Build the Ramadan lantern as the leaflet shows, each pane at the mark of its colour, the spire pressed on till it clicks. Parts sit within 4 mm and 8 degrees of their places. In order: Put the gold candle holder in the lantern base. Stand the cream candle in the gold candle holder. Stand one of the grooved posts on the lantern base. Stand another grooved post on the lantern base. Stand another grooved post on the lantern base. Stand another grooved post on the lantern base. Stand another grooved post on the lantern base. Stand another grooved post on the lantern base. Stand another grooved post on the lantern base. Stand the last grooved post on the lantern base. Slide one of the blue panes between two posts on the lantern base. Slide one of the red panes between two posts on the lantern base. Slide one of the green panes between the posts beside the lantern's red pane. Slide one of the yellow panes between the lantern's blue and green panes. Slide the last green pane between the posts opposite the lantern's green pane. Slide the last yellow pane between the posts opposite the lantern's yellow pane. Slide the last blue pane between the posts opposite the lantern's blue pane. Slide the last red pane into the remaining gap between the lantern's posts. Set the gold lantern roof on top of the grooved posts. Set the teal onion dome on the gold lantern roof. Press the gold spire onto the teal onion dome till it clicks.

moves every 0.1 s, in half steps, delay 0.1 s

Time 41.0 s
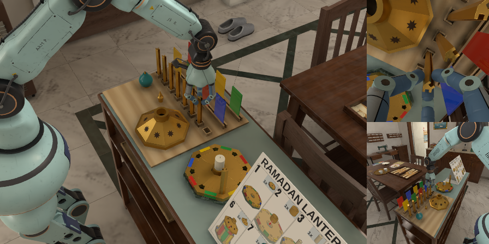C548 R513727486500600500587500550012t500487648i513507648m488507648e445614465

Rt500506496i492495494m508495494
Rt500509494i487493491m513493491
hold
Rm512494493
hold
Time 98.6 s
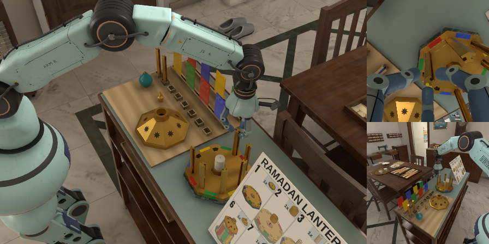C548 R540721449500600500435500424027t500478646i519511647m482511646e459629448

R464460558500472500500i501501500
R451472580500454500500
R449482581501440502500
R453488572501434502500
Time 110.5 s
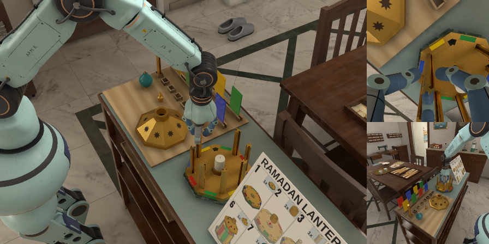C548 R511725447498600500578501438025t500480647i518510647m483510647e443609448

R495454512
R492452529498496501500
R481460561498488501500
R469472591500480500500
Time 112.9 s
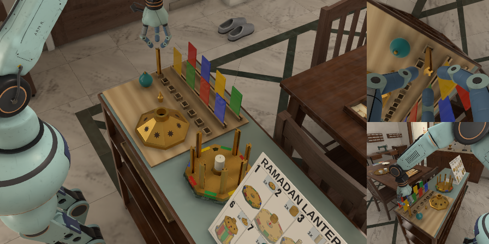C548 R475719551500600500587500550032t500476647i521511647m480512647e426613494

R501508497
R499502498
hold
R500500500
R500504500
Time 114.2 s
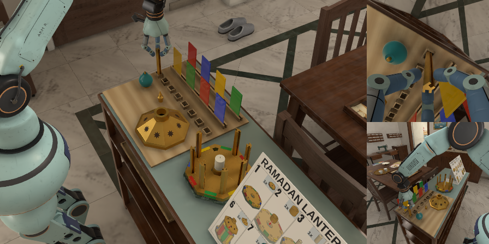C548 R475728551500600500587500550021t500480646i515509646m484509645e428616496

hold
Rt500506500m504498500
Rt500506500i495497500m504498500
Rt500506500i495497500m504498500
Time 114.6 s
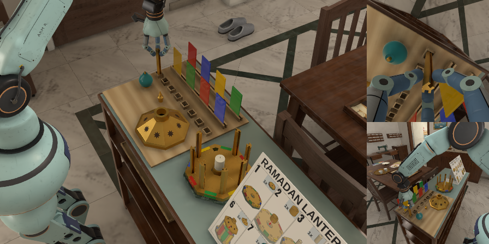C548 R475728551500600500587500550015t500485647i513508647m486508647e428616496

Rt500501499i499499499m501500499
Rt500504497i494496496m506497497
Rt500508495i490494493m510494494
Rt500511495i487492492m513492493
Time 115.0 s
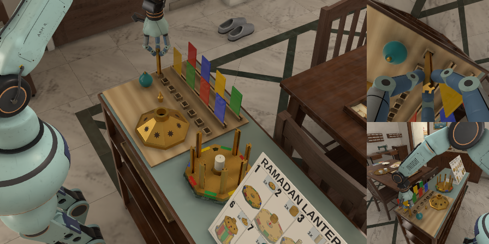C548 R475728551500600500587500550012t500487647i512507647m487508647e428616496

Rt500510495i488493493
Rt500509496
Ri487494493
hold
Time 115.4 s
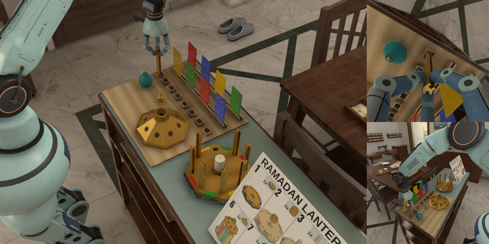C548 R475728551500600500587500550010t500488646i511506646m488507646e428616496

R500496500
R500484500
R501468497
R506458486501502502500
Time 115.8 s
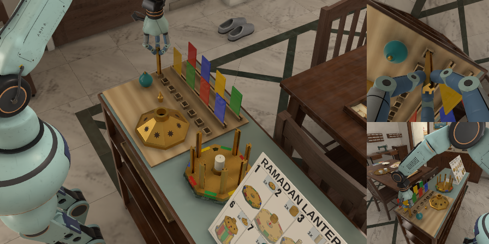C548 R475725551500600500587500550010t500488646i511506646m487507646e428616496

R515458468501508502500
R531464437500520500500
R543474412500534500500i487495494
R548482400500548500500
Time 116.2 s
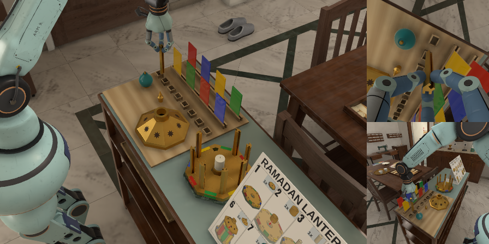C548 R480717541500600500592500540010t500488646i511506646m487507646e427610490

R548488400498560501500
R547490401498564501500
R547492401497566499500t500508496i487495493m513494493
R548492400497566499500
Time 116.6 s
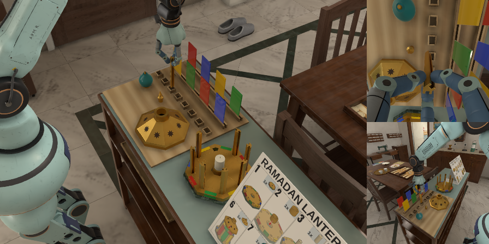C548 R492714516500600500599500490010t500488646i511507647m487507646e430605476

R548494403498566501500
R546496403500566500500
R548498403502566499500
R547498401507564501500
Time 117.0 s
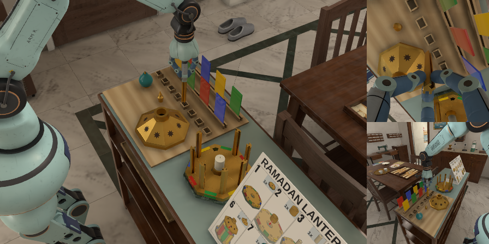C548 R501713497499600501586501448010t500488646i511507647m487507646e433604469

R546500403513562503500
R546502403516564505500
R546502403517562507500
R546504403518562509500
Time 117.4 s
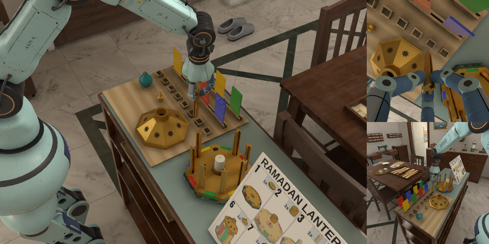C548 R512714474499599514547513412010t500488646i511507647m487507646e440606455

R546506403513558509500
R544510409509548509500
R540512420505534506500
R530512438502520504500
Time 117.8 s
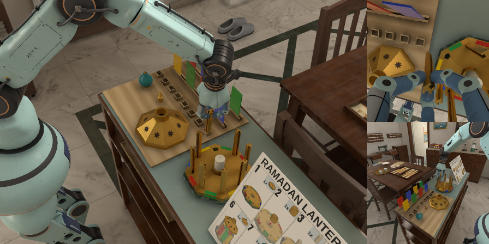C548 R521715456498597522514522403010t500488646i511507647m487507646e445610446

R521514456499510503500
R513516473498506501500m514495492
R508518485
R504516494
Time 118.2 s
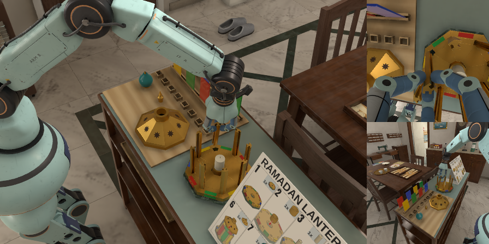C548 R525719447498597522506523403010t500488646i511507647m488508646e450616441

R501512497
R500508500
hold
hold
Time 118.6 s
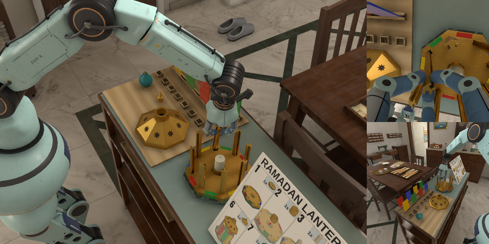C548 R525721447499597522506522403010t500488646i511507647m488508646e451617441

hold
R500502500
R501506502502502499500
R501510502502504499500
R501510502
R500508500t500507496i486495492m513493493
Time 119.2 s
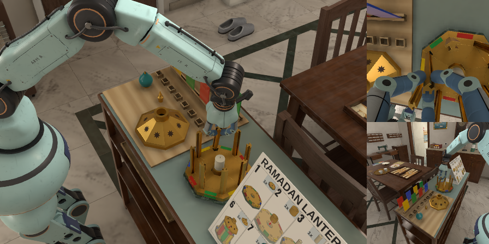C548 R526722447499597523504523403010t500488646i511507647m488508646e451618441

R501504497
R500502491
R501500493497500499500
R499500503493500499500
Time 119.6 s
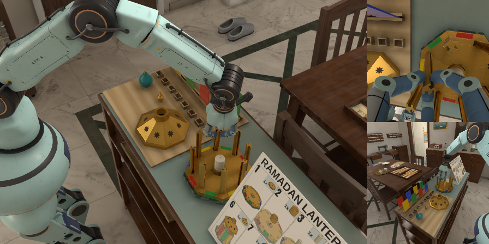C548 R526723446500597523504523403010t500488646i510507646m487507646e452618440

R499500512491500500500
R500500513490500498500
R499500512488500499500
R499500512488500499500
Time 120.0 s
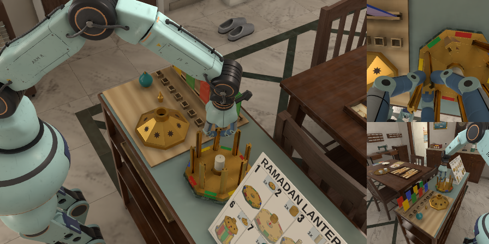C548 R526724448500599517504517402010t500488646i510507646m487507646e451617443

R499500512489500501500
R500502513491500500500
R499504512490500498500
R499504512490500498500
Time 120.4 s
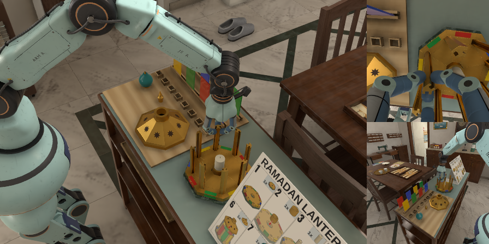C548 R525724450500600509504509401010t500488646i510507646m487507646e451617446

R499504512493500499500
R501504511494500501500
R500506509493500499500
R500508509493500499500
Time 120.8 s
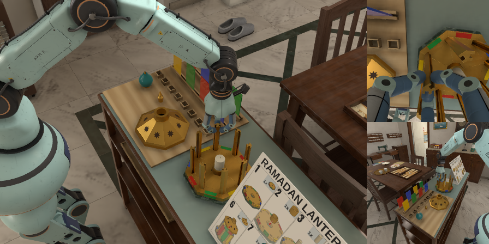C548 R525725452501600503504503400010t500488646i510507646m487507646e451617449

R498508505
R499508503
Rt499507497i487495493m514495493
hold
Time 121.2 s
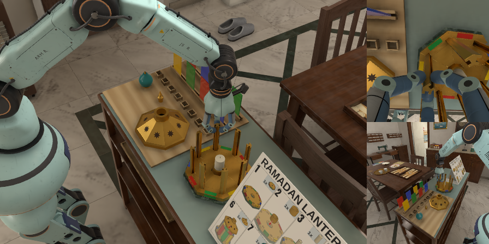C548 R525727454501600500504500400010t500488646i510507646m487507646e451617451

hold
Rt500505498i491497496m509496496
Rt500501499i498499499m502499499
Rt500499500i501501500m499501500
Rt500496500i503502500m497502500
Rt500494500i505503500m496502500
